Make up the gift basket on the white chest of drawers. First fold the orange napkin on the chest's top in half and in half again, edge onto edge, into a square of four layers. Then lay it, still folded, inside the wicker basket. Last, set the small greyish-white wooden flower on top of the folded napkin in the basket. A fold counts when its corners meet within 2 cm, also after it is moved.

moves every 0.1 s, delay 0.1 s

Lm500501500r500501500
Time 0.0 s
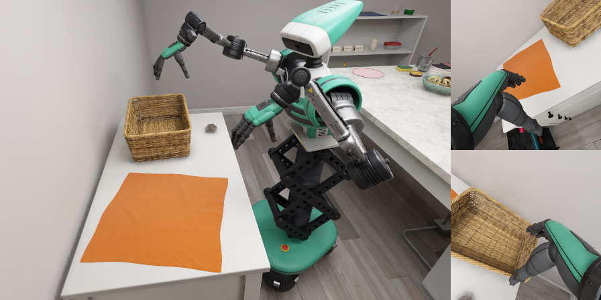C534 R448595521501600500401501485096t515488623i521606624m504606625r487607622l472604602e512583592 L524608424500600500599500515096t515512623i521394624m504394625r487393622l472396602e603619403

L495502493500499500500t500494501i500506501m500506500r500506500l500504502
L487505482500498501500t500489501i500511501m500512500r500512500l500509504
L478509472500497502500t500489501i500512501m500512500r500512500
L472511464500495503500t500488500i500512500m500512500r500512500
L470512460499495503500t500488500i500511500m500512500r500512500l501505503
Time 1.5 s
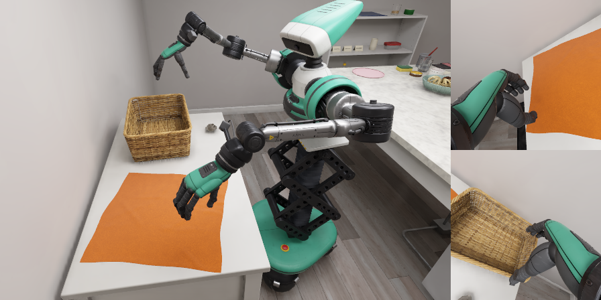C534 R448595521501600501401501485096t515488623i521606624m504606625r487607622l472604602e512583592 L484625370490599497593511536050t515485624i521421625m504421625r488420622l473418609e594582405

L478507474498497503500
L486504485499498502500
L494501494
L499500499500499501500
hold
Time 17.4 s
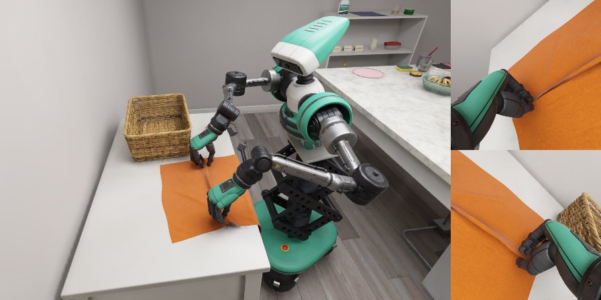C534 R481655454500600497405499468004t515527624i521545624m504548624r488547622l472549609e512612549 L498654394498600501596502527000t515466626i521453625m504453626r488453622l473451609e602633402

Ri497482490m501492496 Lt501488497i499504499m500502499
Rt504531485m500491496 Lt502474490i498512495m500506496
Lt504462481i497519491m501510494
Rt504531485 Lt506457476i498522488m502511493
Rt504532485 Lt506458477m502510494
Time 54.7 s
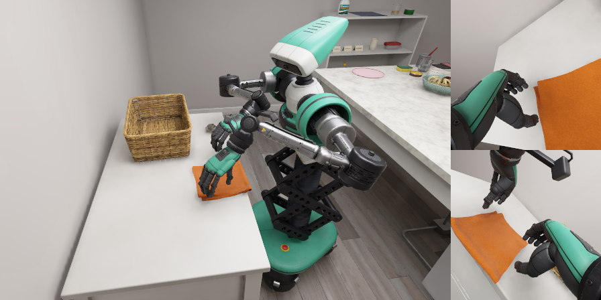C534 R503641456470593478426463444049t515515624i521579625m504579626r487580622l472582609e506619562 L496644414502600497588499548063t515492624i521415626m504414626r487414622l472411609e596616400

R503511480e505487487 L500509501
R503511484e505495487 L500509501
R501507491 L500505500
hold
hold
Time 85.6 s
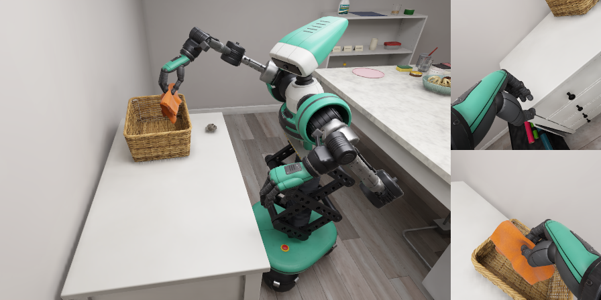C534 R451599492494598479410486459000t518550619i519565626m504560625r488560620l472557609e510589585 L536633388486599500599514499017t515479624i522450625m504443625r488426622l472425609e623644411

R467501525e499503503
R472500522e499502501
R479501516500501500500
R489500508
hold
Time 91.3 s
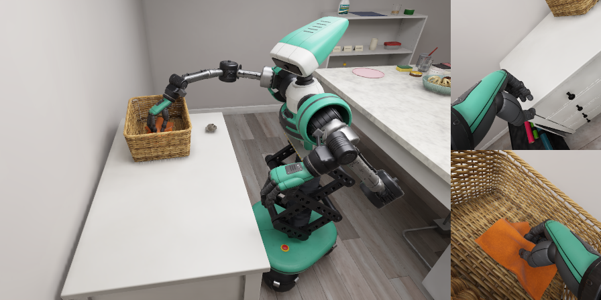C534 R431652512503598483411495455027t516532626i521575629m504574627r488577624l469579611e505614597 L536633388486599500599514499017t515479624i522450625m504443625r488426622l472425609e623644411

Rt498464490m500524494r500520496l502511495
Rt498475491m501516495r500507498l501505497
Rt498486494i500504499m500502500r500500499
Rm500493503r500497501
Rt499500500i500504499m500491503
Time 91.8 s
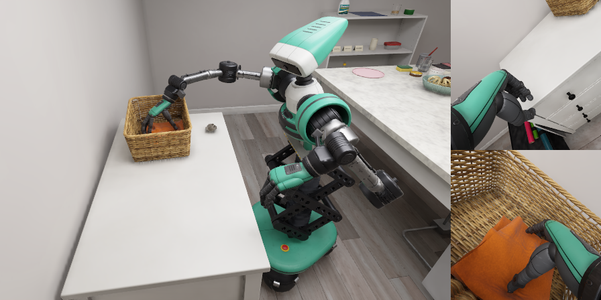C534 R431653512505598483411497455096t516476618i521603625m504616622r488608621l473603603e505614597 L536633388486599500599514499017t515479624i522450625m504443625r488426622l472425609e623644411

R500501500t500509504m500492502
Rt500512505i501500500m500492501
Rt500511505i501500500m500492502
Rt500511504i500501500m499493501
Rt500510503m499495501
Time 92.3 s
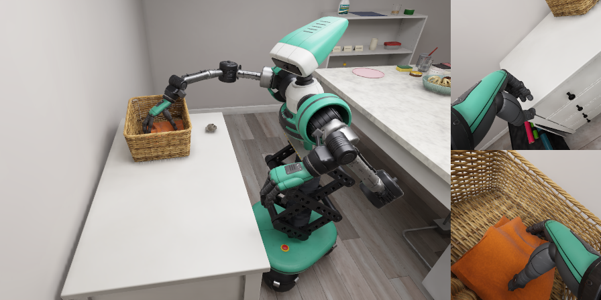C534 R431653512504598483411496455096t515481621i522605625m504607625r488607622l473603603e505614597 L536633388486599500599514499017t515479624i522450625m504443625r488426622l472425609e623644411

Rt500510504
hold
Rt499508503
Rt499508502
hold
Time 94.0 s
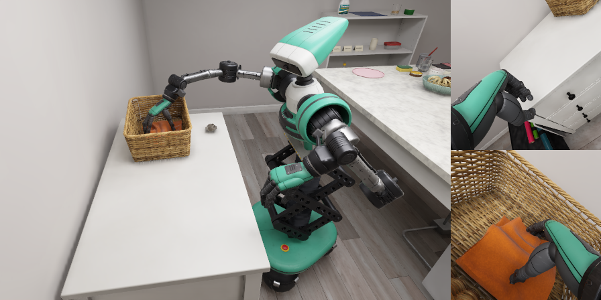C534 R431652512505598483411497455096t515490624i521606624m504606625r488607622l472603603e505614597 L536633388486599500599514499017t515479624i522450625m504443625r488426622l472425609e623644411

hold
Rm500499500
Rt498499499
hold
hold
hold
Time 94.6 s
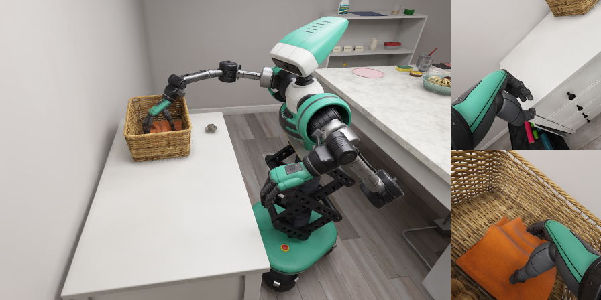C534 R431653512505598483411497455096t515489623i521606624m504606625r488607622l472603603e505614597 L536633388486599500599514499017t515479624i522450625m504443625r488426622l472425609e623644411

Rt499500500
hold
Rt499501500
hold
Rt499502500m500500501
hold
Rt499503500
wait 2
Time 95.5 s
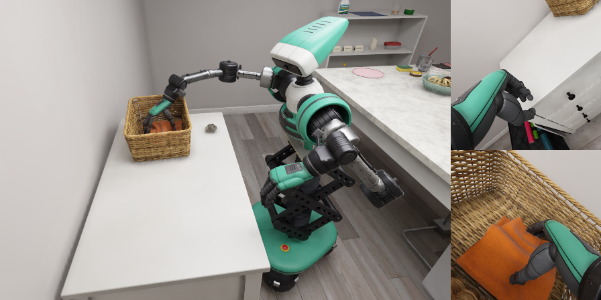C534 R431653512505598483411497455096t516490623i521606624m504607626r488607622l472603603e505614597 L536633388486599500599514499017t515479624i522450625m504443625r488426622l472425609e623644411

R499498500t499503501
R499492500
R499484500
R500479501501501501500t500497500m500500499
R500474503502504501500t500496500
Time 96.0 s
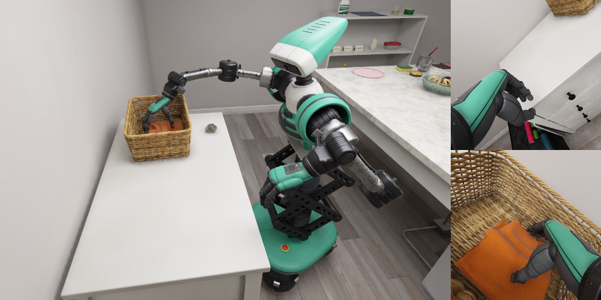C534 R431648512505599483411497455096t515492623i521606624m504606626r488607622l472603603e505613597 L536633388486599500599514499017t515479624i522450625m504443625r488426622l472425609e623644411

R499471504503505502500t500496500
R499473504504505502500
R499477503503505501500e502484494
R499486502502503501500
R500495501
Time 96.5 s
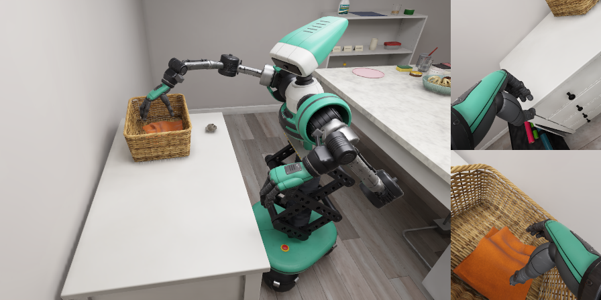C534 R430634514501599488407496463096t515488623i521606624m504606625r488607622l472603603e505605594 L536633388486599500599514499017t515479624i522450625m504443625r488426622l472425609e623644411

hold
hold
hold
hold
hold
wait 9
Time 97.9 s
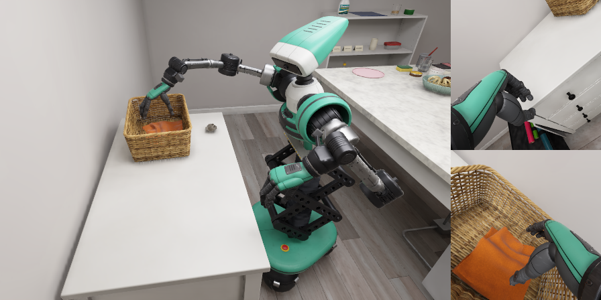C534 R430634514500599489407496463096t514488623i521606624m504606625r488607622l472603603e506604594 L536633388486599500599514499017t515479624i522450625m504443625r488426622l472425609e623644411

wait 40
R498490504501501500500t501509501i500492501m500495500r500496500l500497502
R495481509501503501500t501515501i500487501m500490500r500491500l500492504
R493477512502505502500t500516501i500486500m500487500r500489500l500490505
R491478516503506502500t500514500i500488500m500487500r500489499l500490504
R490483519504507502500t500514500i500487500m500487500r500489500l500488502
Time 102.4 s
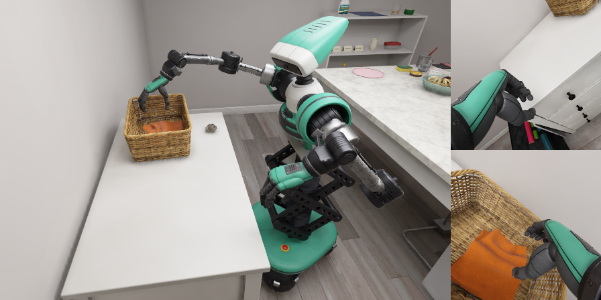C534 R428627518498600492405495468074t515504624i521591625m504594625r488596622l473593608e506601593 L536633388486599500599514499017t515479624i522450625m504443625r488426622l472425609e623644411

R488489522504507503500t500513500i500487500m500488500r500489500l500489501
R488493520504507503500t500513500i500488500m500488500r500488500l500488500
R490495517503506502500t500510500i500489500m500488500r500488500l500489500
R495497510502504501500t500503500i500495500m500489500r500488500l500496500
Rt500501500i500496500m500495500r500495500l500496500
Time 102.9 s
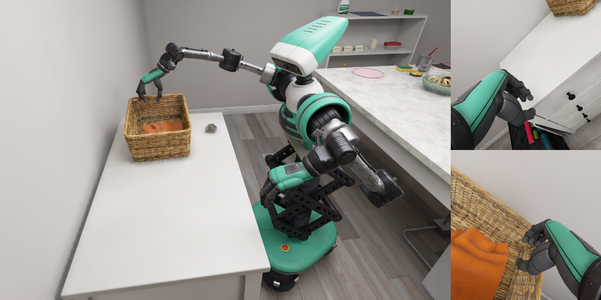C534 R421622529493600498403493479036t515522624i521572625m504575625r488577622l473574609e507598593 L536633388486599500599514499017t515479624i522450625m504443625r488426622l472425609e623644411

Rt500502500m500496500r500495500
Rt500507499i500496500m500499500r500497500
Rt500498500i500501500m500502500r500497500
Rt500492501i500507501m500498498r500498499
Rt500482502i498518502m500484487r500487493l501494498
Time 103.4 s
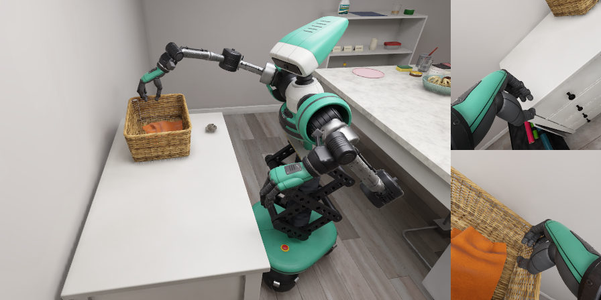C534 R421622529493600499402493480031t515524624i521570625m504571625r488570622l473572609e507598593 L536633388486599500599514499017t515479624i522450625m504443625r488426622l472425609e623644411

Rt500476501i496528500m501476470r501474476l504479489
Rt500476499i495527498m502478457r502472456l507467468
Rt500483498i496516497m502489469r501484459l505475459
Rt500488498i498508498r500498474l501492467
Rm500499494r501503491l500500482
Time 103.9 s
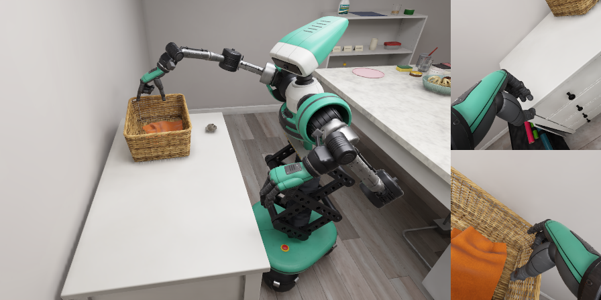C534 R421622529493600499402493480065t515493624i516603624m506543580r490539574l479538571e507598593 L536633388486599500599514499017t515479624i522450625m504443625r488426622l472425609e623644411

Rm500501495r500501496
R501500498t500504501i500498501r501499497l501500497
R504504489500498499500t500511501i500493501r500499497e500497495
R509508478500495499500t500514501i500488501
R512510471500494499500i500487501
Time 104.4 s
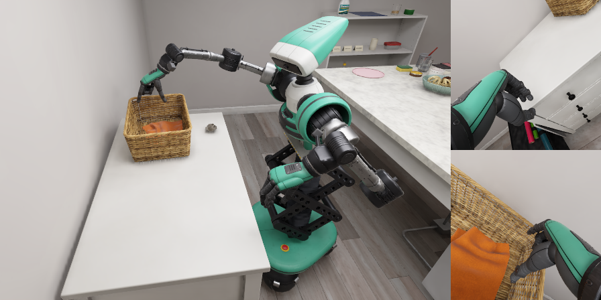C534 R423623526494600499403494478062t515494624i515599625m506544574r490540567l479539560e507598592 L536633388486599500599514499017t515479624i522450625m504443625r488426622l472425609e623644411

R513511468500495498500i500494500
R513512467501495499500i500495500
R513514468501494499500t500502498i500496500
R513517470500494498500t500501500i500493500
R512519471500495498500t501515500i501482499m500500497r500500497l500500498
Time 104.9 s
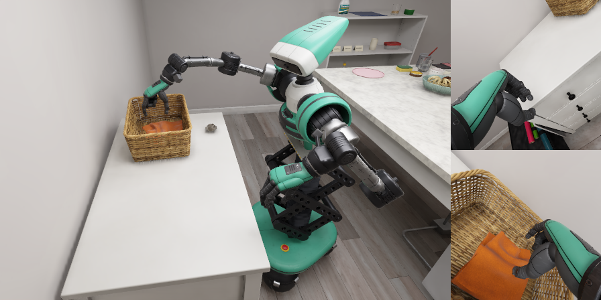C534 R430630508497600499406497467045t515505624i515587626m506544574r490540566l479539560e506600585 L536633388486599500599514499017t515479624i522450625m504443625r488426622l472425609e623644411

R511521472500495499500t500504500i500498500m500499500r500500499l500500499e499506487
R510522474500495499500t499499500i499506500m500500501r500500501l500500501e499505487
R509519478500496499500t499494500l500500501
R507516483500497499500
R504509490500498500500
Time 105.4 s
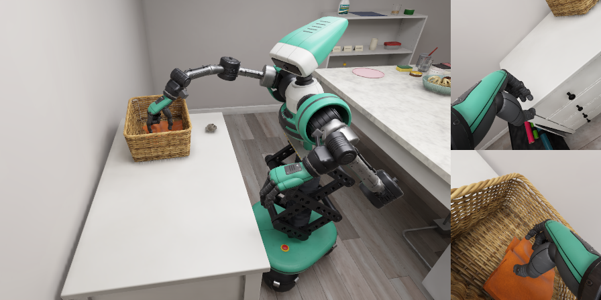C534 R436641495499600500409499459042t515508625i515586626m506544574r490540566l478539560e505604577 L536633388486599500599514499017t515479624i522450625m504443625r488426622l472425609e623644411

hold
hold
hold
hold
R500509501
R499518501
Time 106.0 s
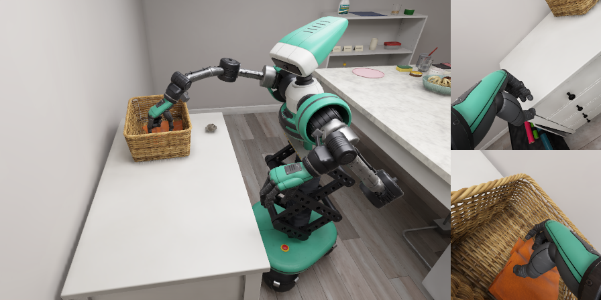C534 R436643493499600499409499458043t515507625i515586626m506544574r490540566l478539559e505605575 L536633388486599500599514499017t515479624i522450625m504443625r488426622l472425609e623644411

R499519501
R500515500
R501513500500499500500
R500512500
R500508500
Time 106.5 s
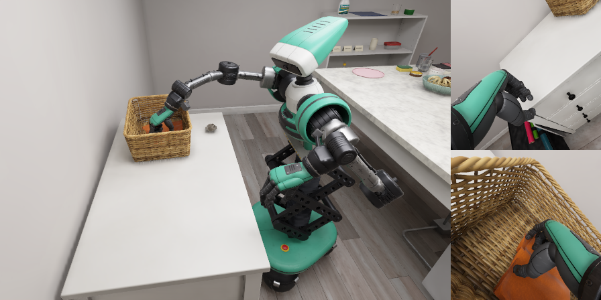C534 R436652493499600499410499457043t515507625i515586626m506544574r490540566l478539559e504609577 L536633388486599500599514499017t515479624i522450625m504443625r488426622l472425609e623644411

hold
hold
hold
R498506500500501500500t501493500i500506500
R497506500500502500500t501486500i500512500
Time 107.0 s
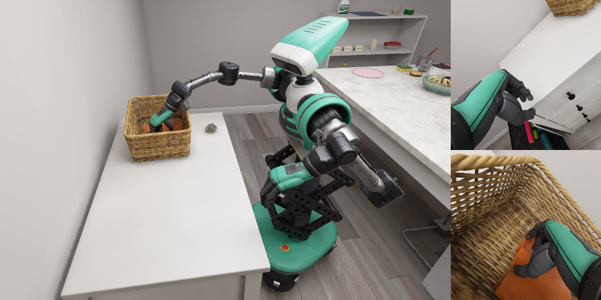C534 R436652493500600500410500457043t514507624i515586626m506544574r490540566l478539559e504609576 L536633388486599500599514499017t515479624i522450625m504443625r488426622l472425609e623644411

R496506500500503501500t501479497i500515499
R497505500500503501500t501478495i501518496
R497505500500503501500t502483494i502514495
R496504500500503501500i501510496
R496502500500503500500t501497498i501505498
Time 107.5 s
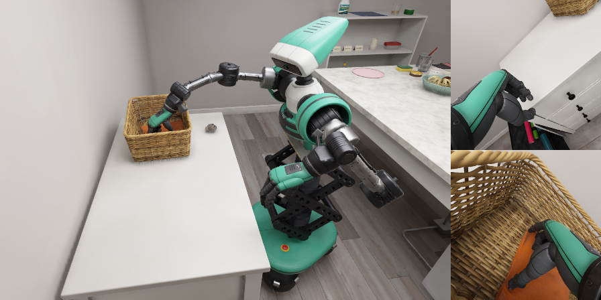C534 R434653493500600500407499462081t516481620i516609622m506544574r490540566l478539559e504610574 L536633388486599500599514499017t515479624i522450625m504443625r488426622l472425609e623644411

R497501500500503500500t501502500i500499500
R497500500500503501500t502505502i500495502
R497500501500503501500t502508504i500493503
R497501501500503500500t502509504i500492503
R496501501500503500500t503510504i500491503
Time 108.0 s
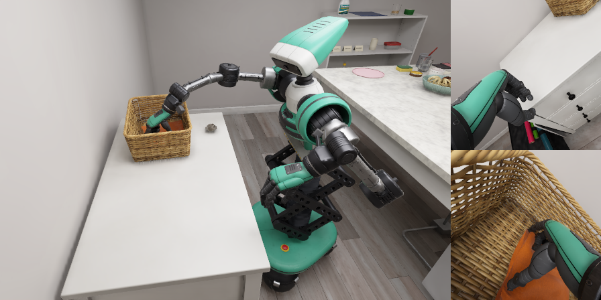C534 R433653493499600500406499467079t518481620i516607623m506544574r490540566l478539559e505610572 L536633388486599500599514499017t515479624i522450625m504443625r488426622l472425609e623644411

R496502500500503500500t503510503i500492502
R496503500500503500500t502509503i499493502
Ri499494501
R499504500500501500500i499494501
R499504501t501507502i500495501
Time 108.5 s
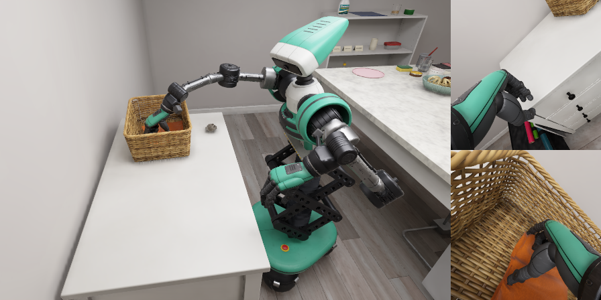C534 R432653493500600500404500471068t520487622i515598625m506544574r490540566l478539559e505610570 L536633388486599500599514499017t515479624i522450625m504443625r488426622l472425609e623644411

Ri500496501
Ri500495501
Rt499506501
Rt498506501
Rt498504500
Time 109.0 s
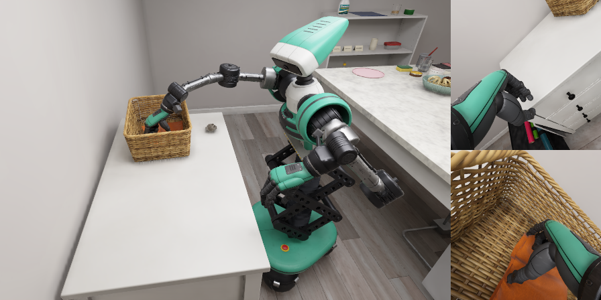C534 R431653493500600500404500471065t520490623i515596626m506544574r490540566l478539559e505610570 L536633388486599500599514499017t515479624i522450625m504443625r488426622l472425609e623644411

Rt498501499
Ri501496501
hold
hold
Rt500501501
hold
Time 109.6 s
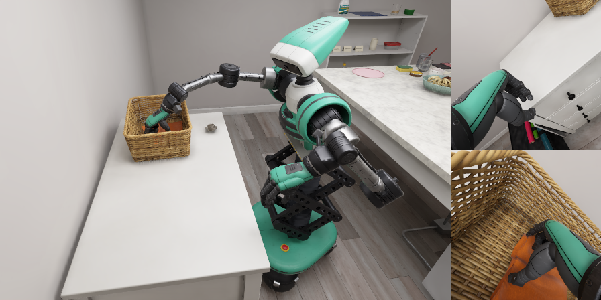C534 R431653493499600499404499472064t519490622i515595626m506544574r490540566l478539559e505610571 L536633388486599500599514499017t515479624i522450625m504443625r488426622l472425609e623644411

hold
hold
R500505500t498501500i500498501
hold
Ri501499500
Rt499501500i501500500
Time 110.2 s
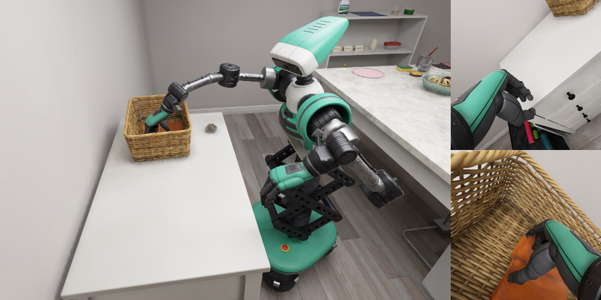C534 R431653493499600499404499472063t519491623i515594627m506544574r490540566l478539559e505610570 L536633388486599500599514499017t515479624i522450625m504443625r488426622l472425609e623644411

Ri501501500
hold
Ri500502499
hold
Ri500503499
Rt500501500
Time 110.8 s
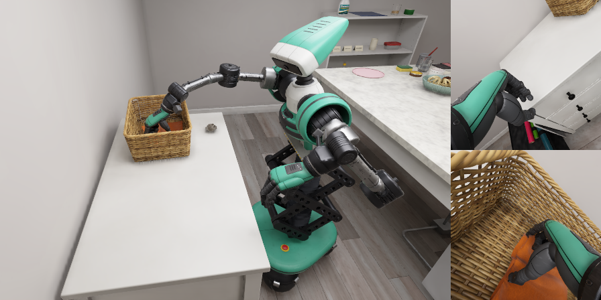C534 R431653493499600500404499472064t519491623i515596626m506544574r490540566l478539559e505610570 L536633388486599500599514499017t515479624i522450625m504443625r488426622l472425609e623644411

hold
Ri501501500
hold
hold
Rt499501500
Ri500499500
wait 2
Rt499501500
R499502500i500498501
R500497499t498501501
R500490498i500498501
R500482500t498499501i500501500e502489498
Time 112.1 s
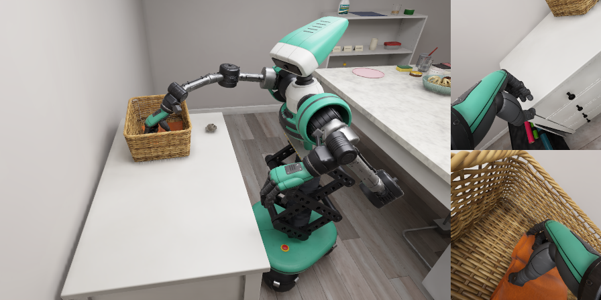C534 R431652493500600500404500472064t518491622i516597626m506544574r490540566l478539559e505609570 L536633388486599500599514499017t515479624i522450625m504443625r488426622l472425609e623644411

R500477504500501501500t498497500i500507498
R500475510i499508498
R499475516499502501500i500507498
R498474523499504502500i500503499
R499474524500504503500
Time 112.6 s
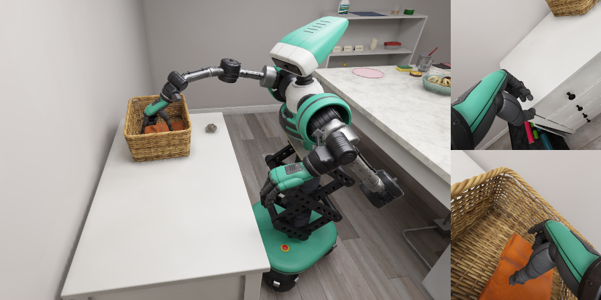C534 R431641497498600499404498474071t516488623i515604624m506544574r490540566l478539559e506604573 L536633388486599500599514499017t515479624i522450625m504443625r488426622l472425609e623644411

R499477522500504502500
R500483517500503501500
R500491508
hold
R500501500500500500500
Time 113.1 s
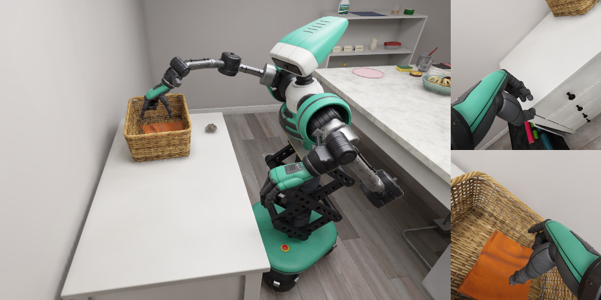C534 R430630507495600499402495479071t515488623i515606624m506544574r490540566l478539559e506599581 L536633388486599500599514499017t515479624i522450625m504443625r488426622l472425609e623644411

hold
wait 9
R500499500
hold
hold
hold
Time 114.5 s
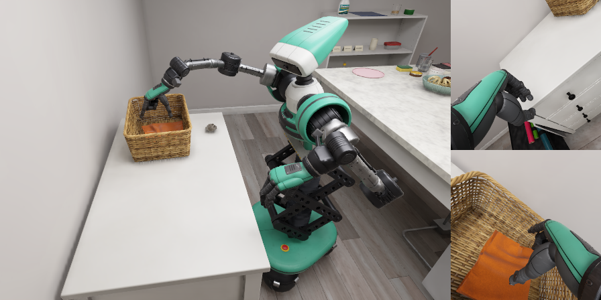C534 R430631506495600499402495479071t515488623i515606624m506544574r490540566l478539559e506599581 L536633388486599500599514499017t515479624i522450625m504443625r488426622l472425609e623644411

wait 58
R496507511500504498500e500498503
R493513522501508495500
R491516528501510493500
R490517529500510493500
R491516527500509494500
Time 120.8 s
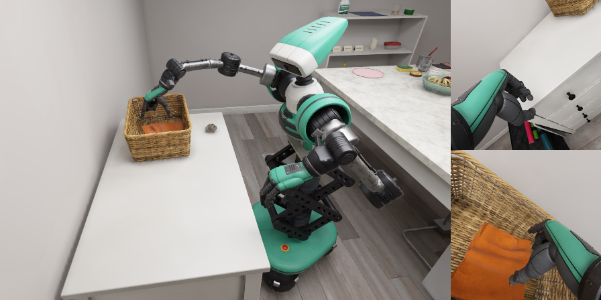C534 R427636516502600500400502491071t515488623i515606624m506544574r490540566l478539559e506600582 L536633388486599500599514499017t515479624i522450625m504443625r488426622l472425609e623644411

R493513522501508495500
R496507513
R499502504500501499500
hold
hold
